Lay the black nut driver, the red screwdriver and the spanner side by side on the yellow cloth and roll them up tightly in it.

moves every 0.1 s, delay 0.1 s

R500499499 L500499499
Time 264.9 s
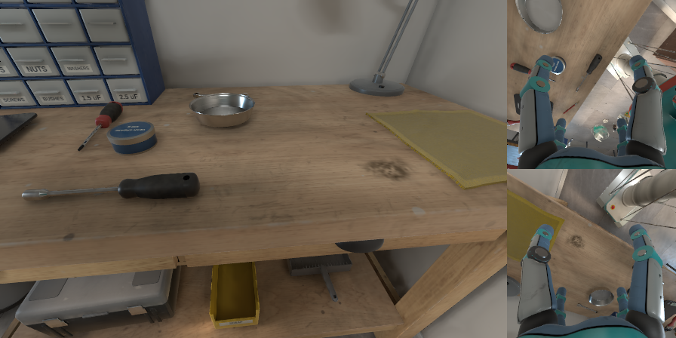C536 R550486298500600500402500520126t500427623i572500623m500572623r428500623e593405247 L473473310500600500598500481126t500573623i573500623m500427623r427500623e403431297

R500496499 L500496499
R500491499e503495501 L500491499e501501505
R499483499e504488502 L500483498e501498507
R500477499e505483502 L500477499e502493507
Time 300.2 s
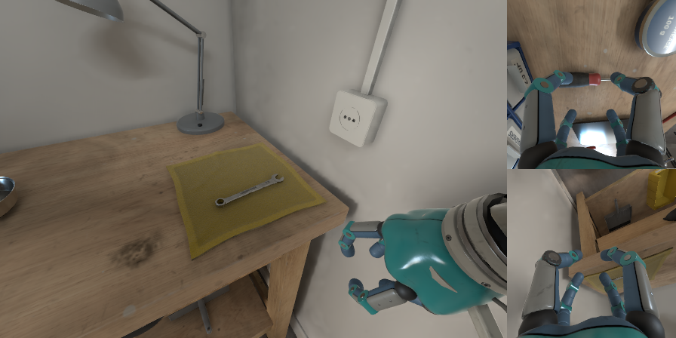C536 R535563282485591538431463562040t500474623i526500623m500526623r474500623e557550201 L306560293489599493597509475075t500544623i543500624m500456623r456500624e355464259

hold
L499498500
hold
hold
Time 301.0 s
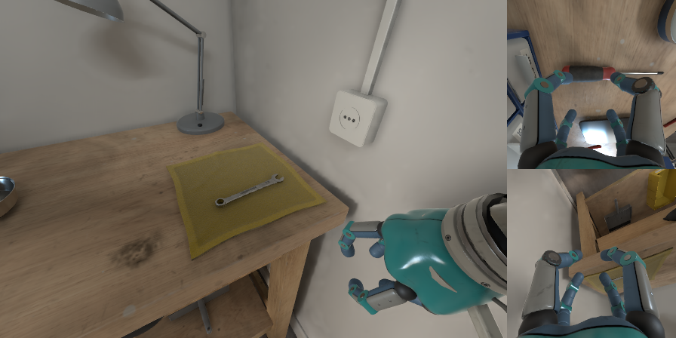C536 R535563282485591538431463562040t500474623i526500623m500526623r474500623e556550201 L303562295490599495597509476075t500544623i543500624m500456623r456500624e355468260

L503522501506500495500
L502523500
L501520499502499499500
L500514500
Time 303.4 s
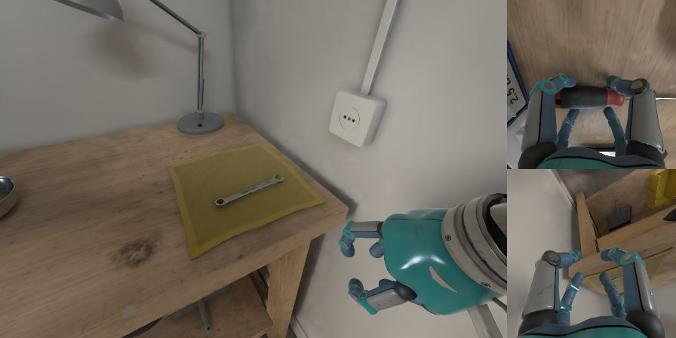C536 R535563282485591538431463562040t500474623i526500623m500526623r474500623e557550201 L304575295495600501597505478058t500535623i535500624m500464624r465500624e356480261

Lt500494500i494500500m500506500r506500500
Lt500494500i494500500m500506500r506500500
Lt500494500i497500500m500506500r506500500
Lt500494499i499500499m500501499r506500499
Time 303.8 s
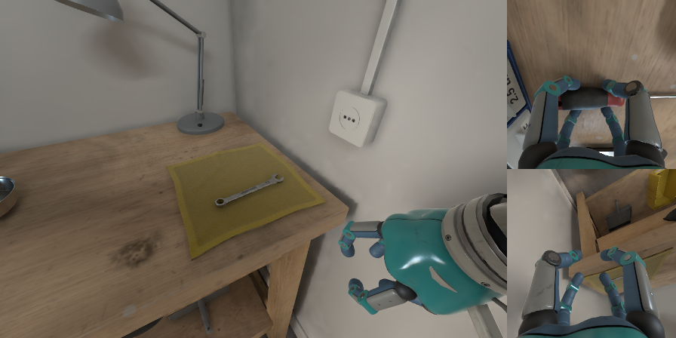C536 R535563282485591538431463562040t500474623i526500623m500526623r474500623e557550201 L304575295495600501597505478045t500528624i530500624m500469624r471500624e356480261

Lt500499499m500500499r506500499
Lt500496499i492500498m500508498r506500498
Lt500490496i483500494m500518494r514500494
Lt500484493i476500490m500525490r522500490
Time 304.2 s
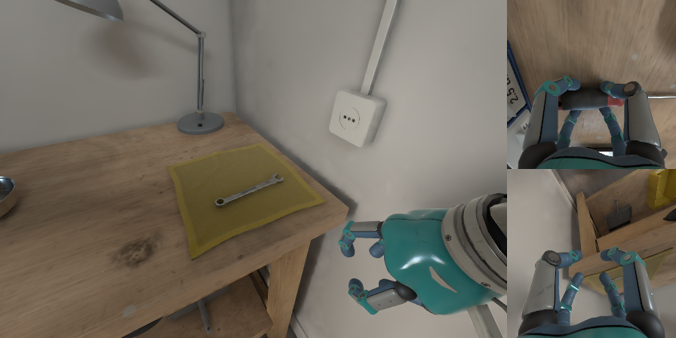C536 R535563282485591538431463562040t500474623i526500623m500526623r474500623e557550201 L304575295495600501597505478043t500526623i529500623m500470623r474500623e356480261

Lt500483492i475500489m500526489r523500489
Lt500484493i476500490
hold
hold
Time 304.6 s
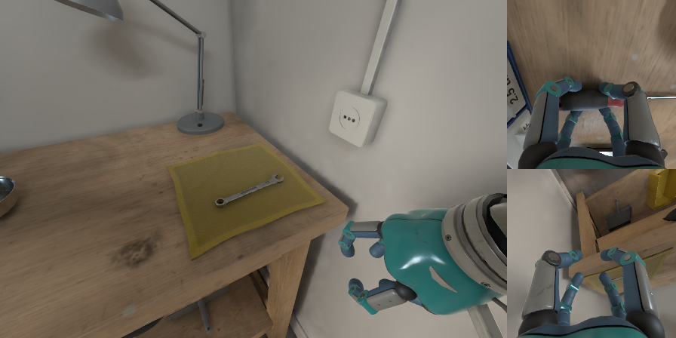C536 R535563282485591538431463562040t500474623i526500623m500526623r474500623e557550201 L304575295495600501597505478040t500524622i528500623m500472623r476500623e356480261

L500490499
L500480499e498480500
L501467499
L506460500500499500500
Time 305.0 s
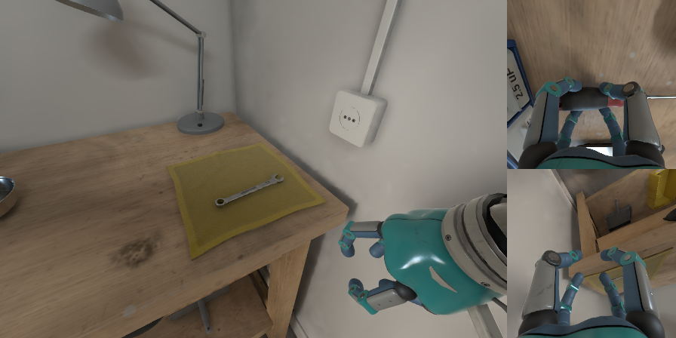C536 R535563282485591538431463562040t500474623i526500623m500526623r474500623e557550201 L304570295495600501597505478040t500524622i528500623m500472623r476500623e355472261

L519464503500495500500
L535474507500491499500
L547487511500488499500
L552495513499487500500
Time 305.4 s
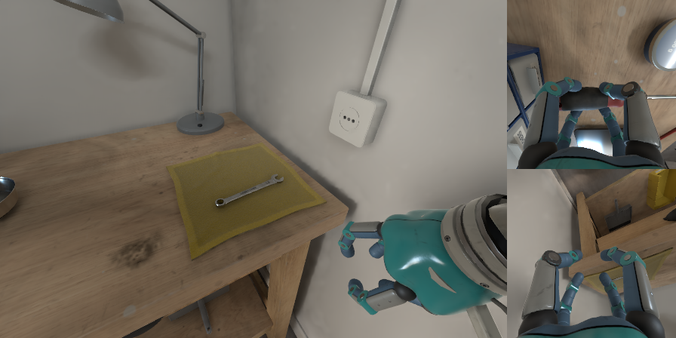C536 R535563282485591538431463562040t500474623i526500623m500526623r474500623e557550201 L315557297495600501599505486040t500524622i528500623m500472623r476500623e354457254

L554499514499487500500
L553500513500487499500
L553500512500487499500
L554499513500487500500
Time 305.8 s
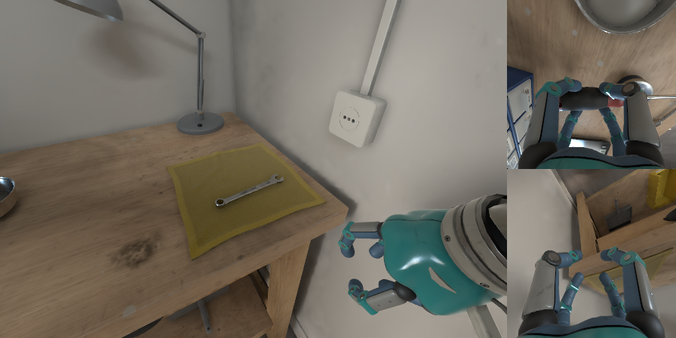C536 R535563282485591538431463562040t500474623i526500623m500526623r474500623e557550201 L338557303495600500600505505040t500524622i528500623m500472623r476500623e355453252

L555499514500486500500
L554499514500486499500
L554499513500486499500
L553499513500487500500
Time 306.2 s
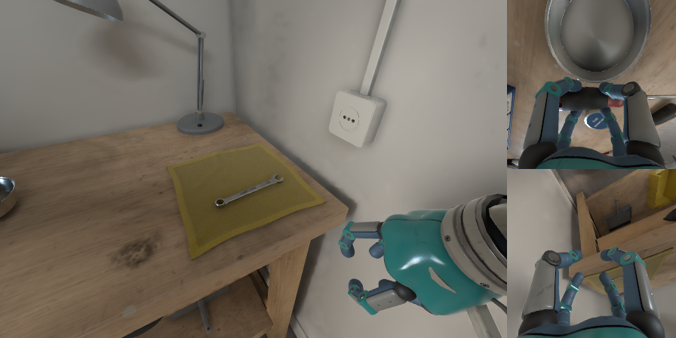C536 R535563282485591538431463562040t500474623i526500623m500526623r474500623e557550201 L361557308495600499597505524040t500524622i528500623m500472623r476500623e356454257

L553499513500487500500e508505524
L554499514500487499500e511505528
L554498514500487499500
L554498513500487500500
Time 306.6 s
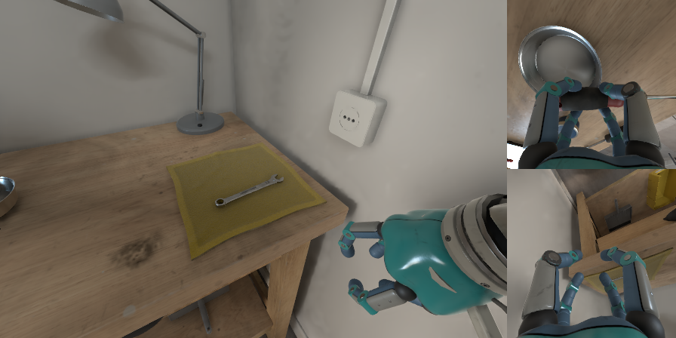C536 R535563282485591538431463562040t500474623i526500623m500526623r474500623e556551201 L384557313496600498591505541040t500524622i528500623m500472623r476500623e360456268

L554498514500487500500
L554499513500486500500
L554499513500486500500
L554499513500487499500
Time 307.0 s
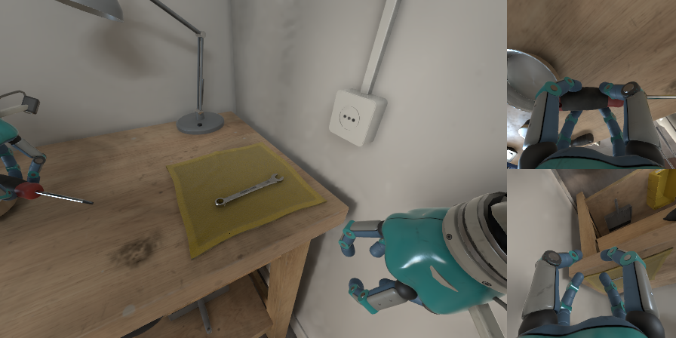C536 R535562282485591538431463562040t500474623i526500623m500526623r474500623e556550201 L407557318496600497581505558040t500524622i528500623m500472623r476500623e369460282

L553498514500487499500
L554498513500487500500e533507533
L554498513500487500500
L554498514501487500500
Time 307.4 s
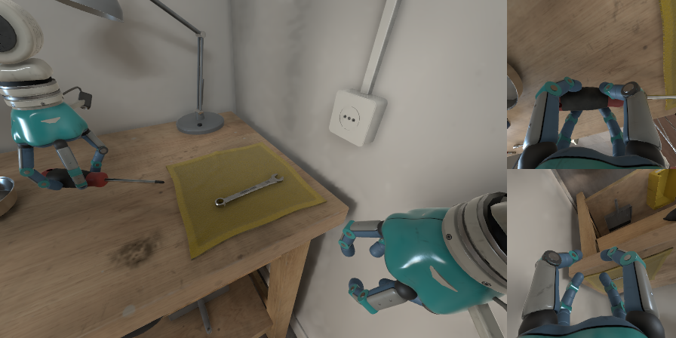C536 R535563282485591538431463562040t500474623i526500623m500526623r474500623e557550201 L431557323496600496569505573040t500524622i528500623m500472623r476500623e383464295

L553499513501487500500
L554498513501487499500
L554498513500487499500i477499491m501525489r523499489
L553498513500488500500e547508519
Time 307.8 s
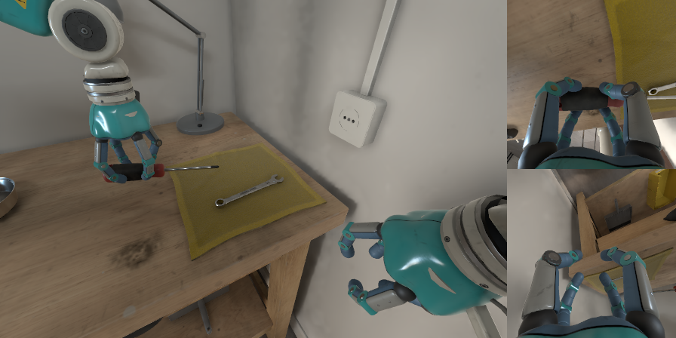C536 R535563282485591538431463562040t500474623i526500623m500526623r474500623e557550201 L454557329498600496553505585040t500524622i528500623m500472623r476500623e400469305

L553499512500488500500
L552501512501487499500
L541509509501490499500
L527516506500494500500
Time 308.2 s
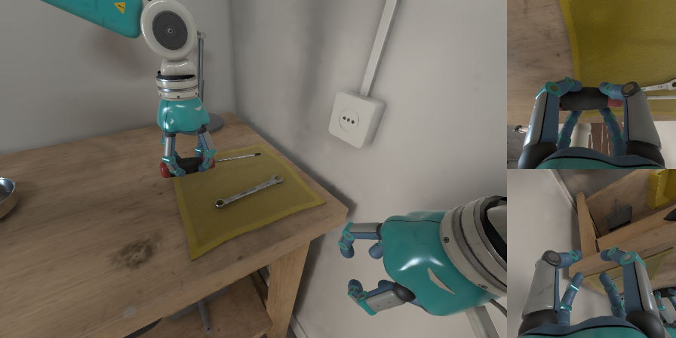C536 R535563282485591538431463562040t500474623i526500623m500526623r474500623e556550201 L476558334498600495537505593040t500524622i528500623m500472623r476500623e419474309

L514519503500497500500
L504515501
L499508500
L499502499
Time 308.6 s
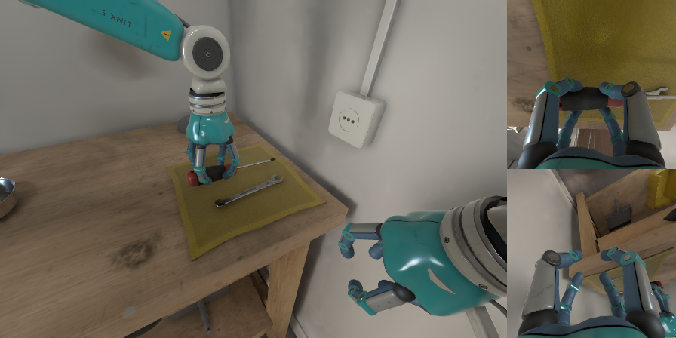C536 R535563282485591538431463562040t500474623i526500623m500526623r474500623e557550201 L482566335498600495533505594040t500524622i528500623m500472623r476500623e424479309

hold
hold
hold
hold
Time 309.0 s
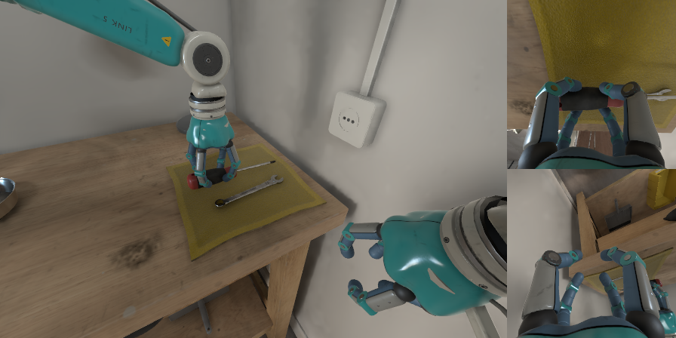C536 R535563282485591538431463562040t500474623i526500623m500526623r474500623e557550201 L482566335498600495533505594040t500524622i528500623m500472623r476500623e424479309

L499498499i477499490m501525489r523499488
Li477499490m501525489r523499488
Li477499491m501525490r523499489
Li477499491m501525489r523499489
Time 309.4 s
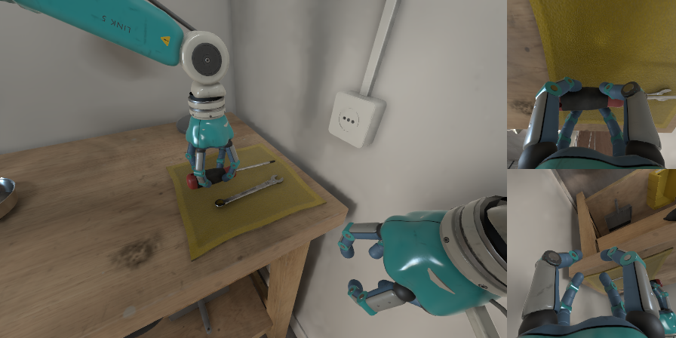C536 R535563282485591538431463562040t500474623i526500623m500526623r474500623e557550201 L481566335498600495533505594040t500524622i528500623m500472623r476500623e424479309

Li477499491m501525489r523499489
Li477499490m501525489r523499489
L501502499i477499490m501525489r523499489
L503510498500502500500i477499490m501525489r523499489
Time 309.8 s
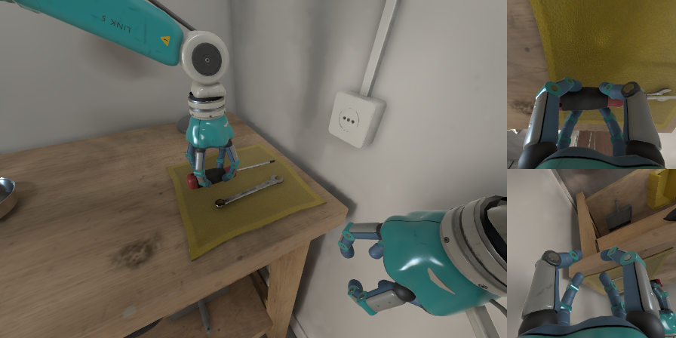C536 R535563282485591538431463562040t500474623i526500623m500526623r474500623e557550201 L481566335498600495533505594039t500524622i528500623m500472623r476500623e424479309

L504515498500503500500i477499490m501525489r523499489
L503513499i477499491m501525489r523499489
L501510499500501500500i477499491m501525489r523499489
L500509499i477498490m501525489r523499489
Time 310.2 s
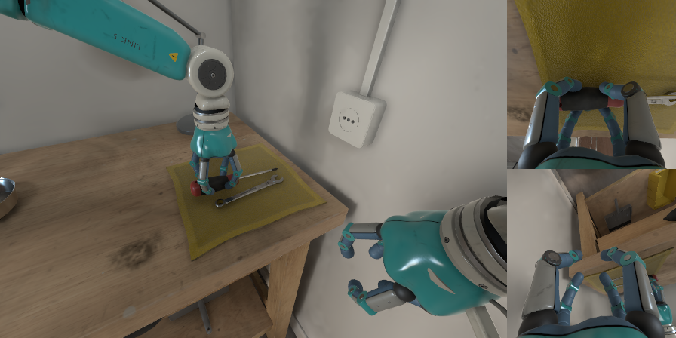C536 R535563282485591538431463562040t500474623i526500623m500526623r474500623e557550201 L483572334498600495536505593039t500524622i528500623m500472623r476500623e427484309

L500507499t500492497i488499496m501513495r512499495
Lt500501500i499500500m500501500r501500500
Lt500502500i501500500m500499500r499500500
Lt500502500i502500500m500498500r498500500
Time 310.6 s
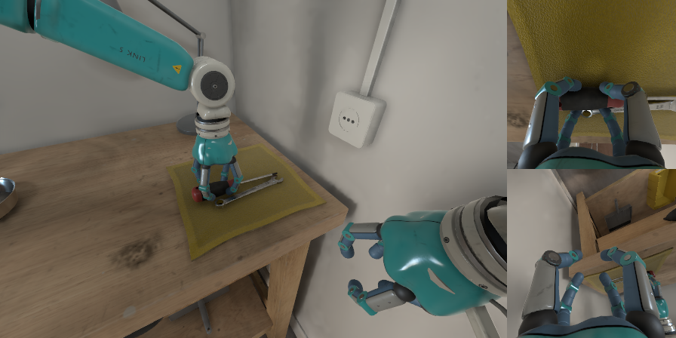C536 R535563282485591538431463562040t500474623i526500623m500526623r474500623e557550201 L483575334498600495536505593041t500525623i529500623m500471623r475500623e428485309

Lt500503500i503500500m500497500r497500500
Lt500506500i505500500m500495500r493500500
Lt500507500i505500500r493500500
Lt500504500i502500500m500499500r495500500
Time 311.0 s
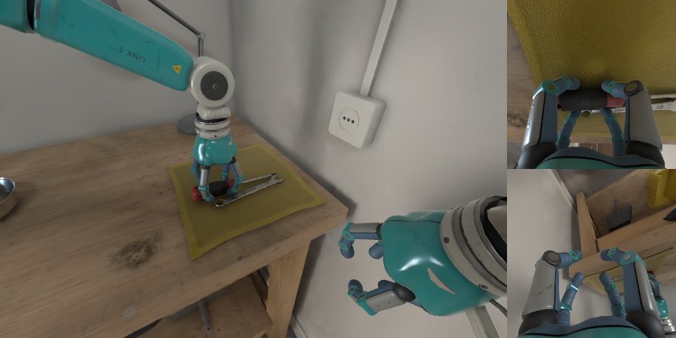C536 R535563282485591538431463562040t500474623i526500623m500526623r474500623e557550201 L483575334498600495536505593052t500531623i533500623m500466624r470500623e428485308

Li499500500
hold
Li499500500
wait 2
L500490499
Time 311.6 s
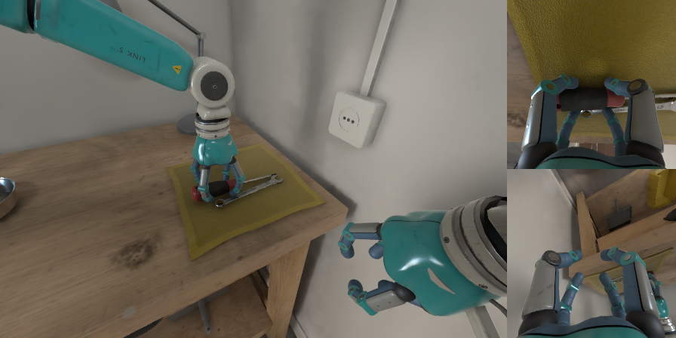C536 R535563282485591538431463562040t500474623i526500623m500526623r474500623e557550201 L483575334498600495536505593055t500534623i534500623m500466624r467500623e428485308

L500480499
L497469497
L491464492t500505500i505500500m500496500r495500500
L476472481501500499500t500510500i510500500m500490500r490500500
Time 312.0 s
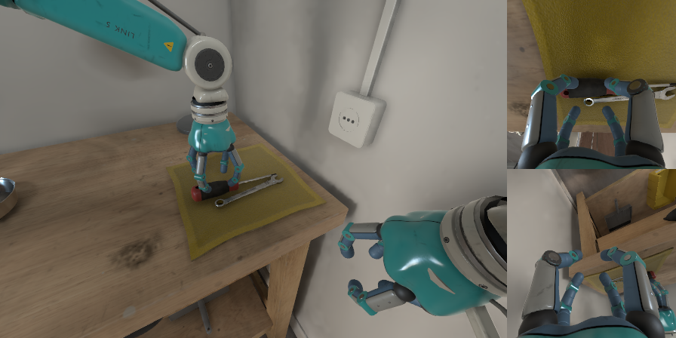C536 R535563282485591538431463562040t500474623i526500623m500526623r474500623e557550201 L481564333498600495536505593056t500535623i534500623m500465624r466500623e422477309

L461485469
L452494463501500499500
L451499462501500499500e451485485
L452500462
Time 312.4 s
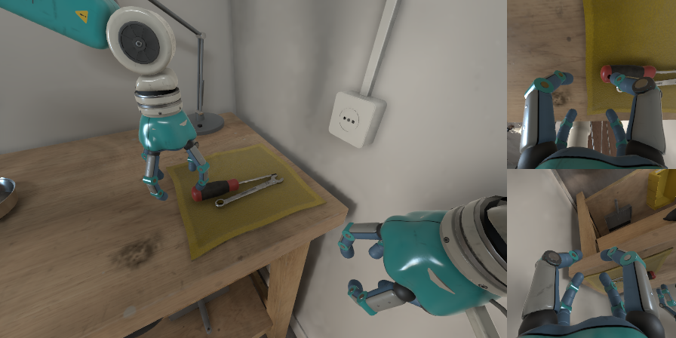C536 R535563282485591538431463562040t500474623i526500623m500526623r474500623e557550201 L462560320500600498536502593074t500543623i543500623m500457624r457500623e402469305

L452500462500500499500
L451500462501500499500
L451500461501500499500
L451500461
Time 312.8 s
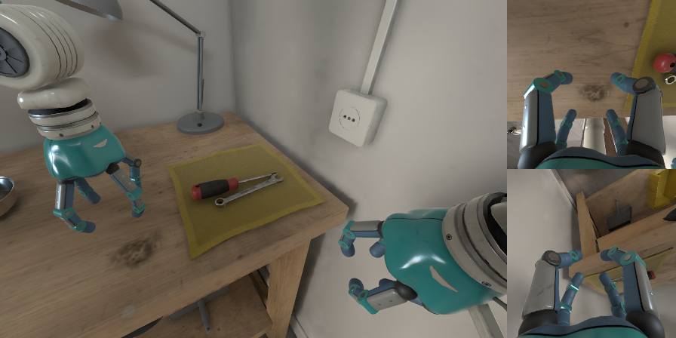C536 R535562282485591538431463562040t500474623i526500623m500526623r474500623e557550201 L441560304502600499536500593074t500543623i543500623m500456623r457500623e381465294

L452500462500500499500
L451500462501500499500
L450500462e465484451
L450500463501500499500
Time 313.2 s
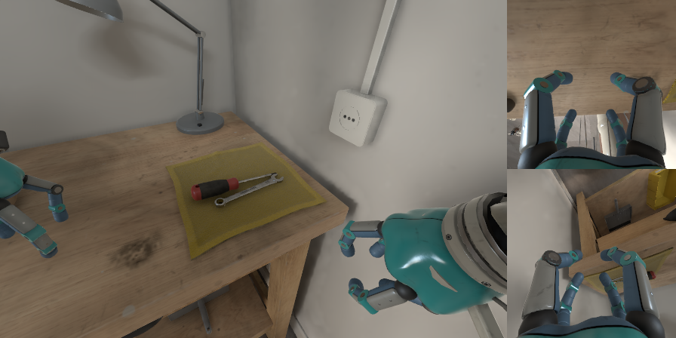C536 R535563282485591538431463562040t500474623i526500623m500526623r474500623e557550201 L420560288504600500536498593074t500543623i543500623m500456623r457500623e364460275

L449500465
L448500465501500499500
L449500465
L450499464501500499500
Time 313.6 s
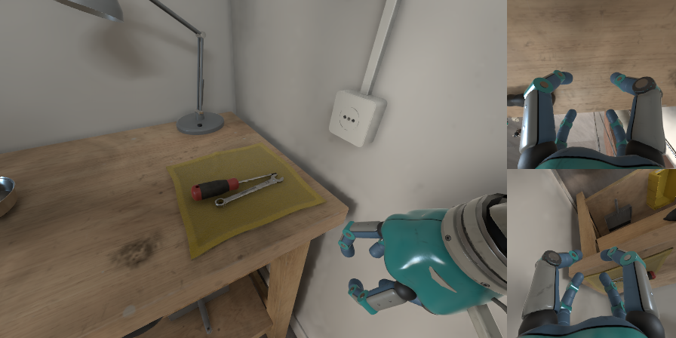C536 R535563282485591538431463562040t500474623i526500623m500526623r474500623e557550201 L398560274506600502536496593074t500543623i543500623m500456623r457500623e354452249

L451499462
L453500460501500499500
L457500460e506481462
L465499467
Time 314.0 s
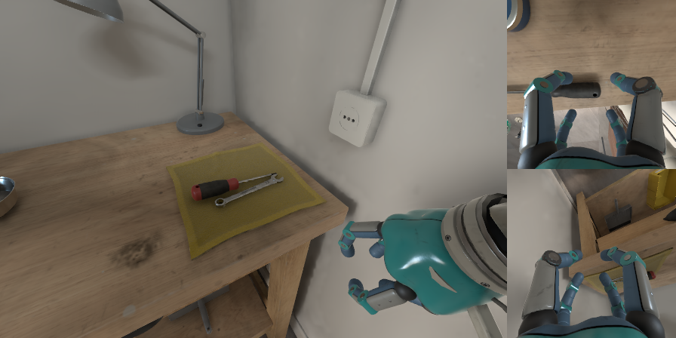C536 R535563282485591538431463562040t500474623i526500623m500526623r474500623e557550201 L378561258507600504536494593074t500543623i543500623m500456623r457500623e355443230

L475498477501501499500
L487499488
L496499497
hold
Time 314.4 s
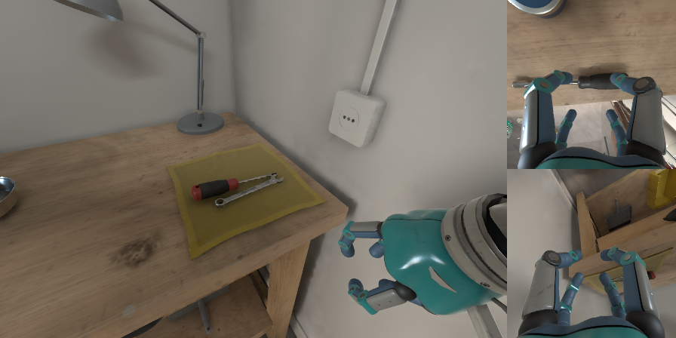C536 R535563282485591538431463562040t500474623i526500623m500526623r474500623e557550201 L371561252508600504536493593074t500543623i543500623m500456623r457500623e356440226

hold
hold
hold
hold
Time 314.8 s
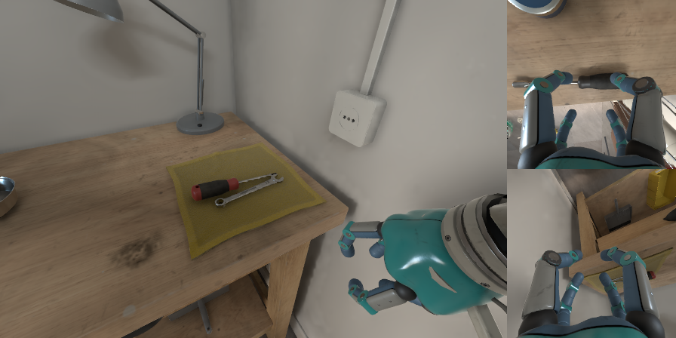C536 R535563282485591538431463562040t500474623i526500623m500526623r474500623e557550201 L371561252508600504536493593074t500543623i543500623m500456623r457500623e356440226

L501500500
hold
L501499500
hold
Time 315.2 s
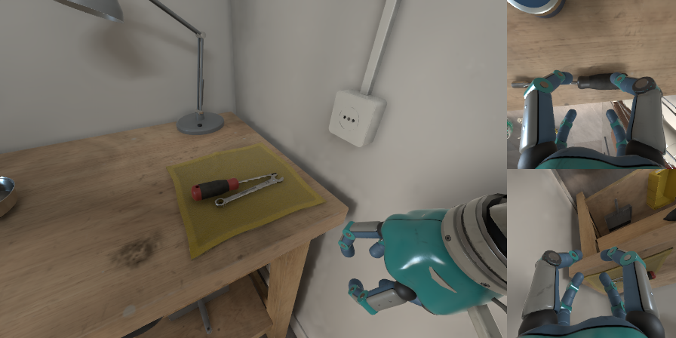C536 R535563282485591538431463562040t500474623i526500623m500526623r474500623e557550201 L371561253508600504536493593074t500543623i543500623m500456623r457500623e356440226

L500499500
L501502500
L503507501
L506514502
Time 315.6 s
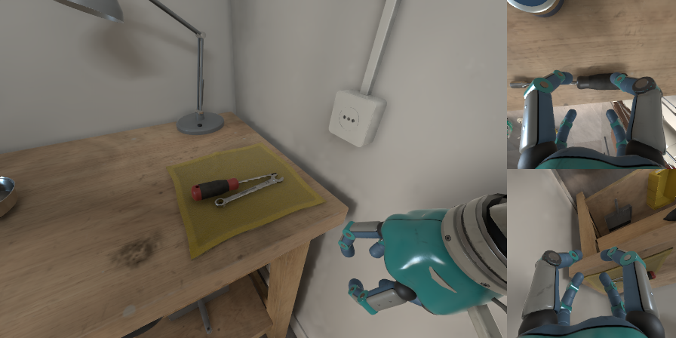C536 R535563282485591538431463562040t500474623i526500623m500526623r474500623e557550201 L372562253508600504536493593074t500543623i543500623m500456623r457500623e355441228

L507521502e493518526
L506523502500501501500e494520533
L504521501
L502516501
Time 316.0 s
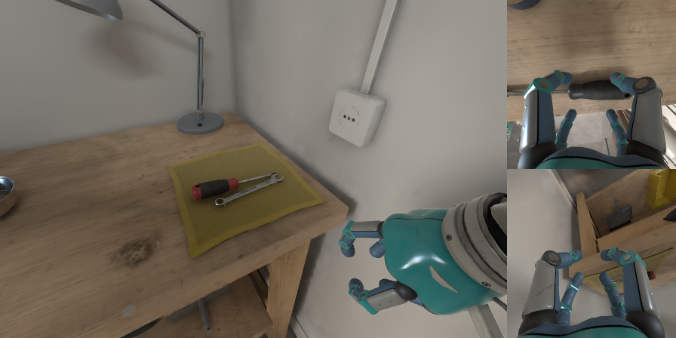C536 R535562282485591538431463562040t500474623i526500623m500526623r474500623e557550201 L375572253508600504537494593074t500543623i543500623m500456623r457500623e353449239

L500511500
L500507500
hold
hold
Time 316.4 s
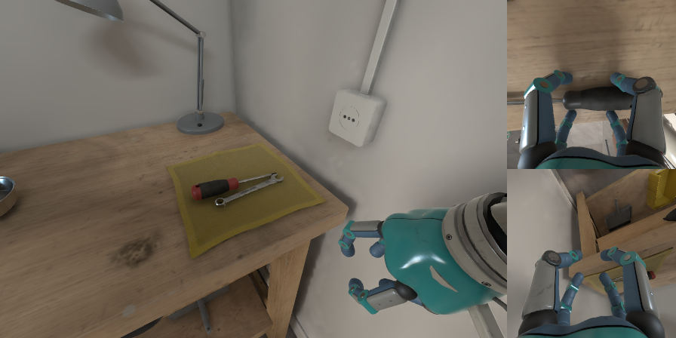C536 R535562282485591538431463562040t500474623i526500623m500526623r474500623e556550201 L375575253507600504537494593074t500543623i543500623m500456623r457500623e353452244

hold
Lt500496500i496500500m500504500r504500500
Lt500495500i495500500m500505500r505500500
Lt500495500i495500500r505500500
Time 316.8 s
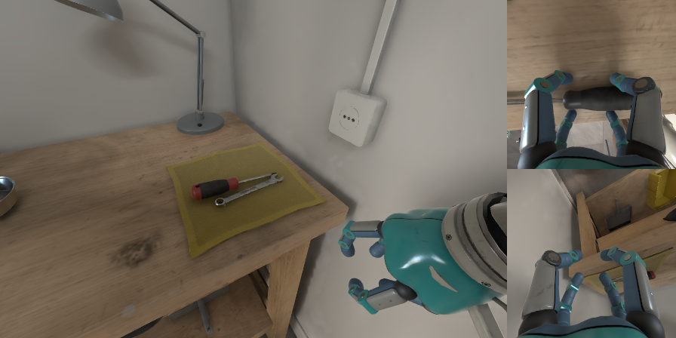C536 R535562282485591538431463562040t500474623i526500623m500526623r474500623e556550202 L375575253507600504537494593070t500541623i541500623m500457623r459500623e353452244

Lt500495500i495500500m500505500r505500500
Lt500495500i495500500m500505500r505500500
Lt500496500i495500500m500505500r505500500
Lt500496500i495500500m500505500r505500500
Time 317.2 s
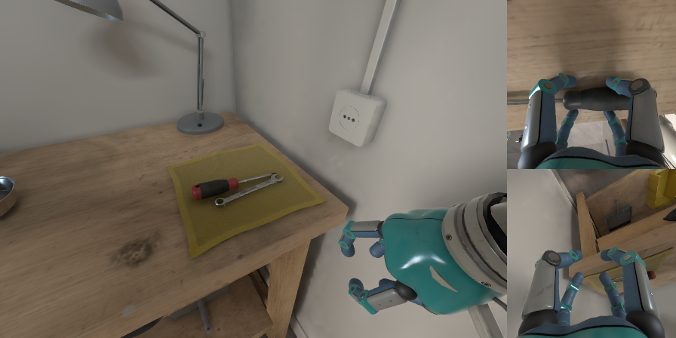C536 R535562282485591538431463562040t500474623i526500623m500526623r474500623e557550201 L375575253507600504537494593060t500535623i535500623m500462623r465500623e353452244

Lt500496500i495500500m500505500r505500500
Lt500496500i495500500m500505500r505500500
Lt500496500i495500500m500505500r505500500
Lt500501500i495500500m500505500r501500500
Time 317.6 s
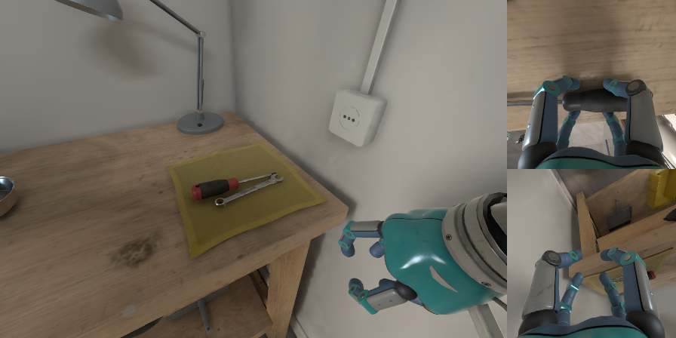C536 R535562282485591538431463562040t500474623i526500623m500526623r474500623e557550201 L375575253508600504537494593050t500531623i530500623m500467623r469500623e353452244

Lt500501500i495500500m500505500r499500500
Li495500500m500505500
Li494500500m500505500
Li494500500m500505500
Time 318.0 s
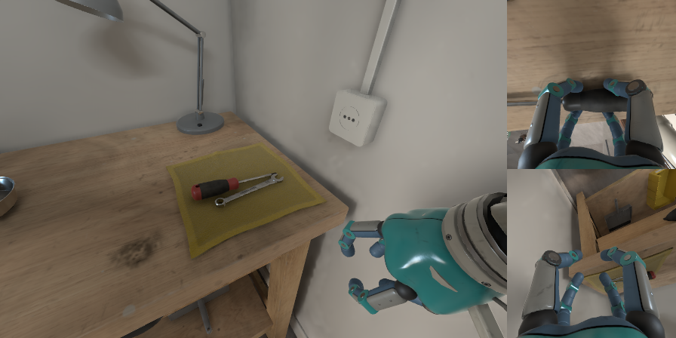C536 R535562282485591538431463562040t500474623i526500623m500526623r474500623e557550201 L375575253508600504537494593046t500532623i524500624m500473623r468500623e353452244

Li499500500m500501500r501500500
Lt500493498i491500496m500509497r511500497
Lt500487496i482500491m500517493r519500493
Lt500484494i477500488m500523489r524500490
